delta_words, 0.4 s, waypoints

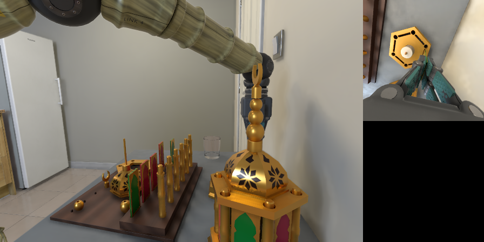R 221 173 572, 0 100 0, 98 0 -19, 4. Base. Camera 334, 0 16 99, 100 3 0

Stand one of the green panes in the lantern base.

R down 20 near 1 close 4 B500500500
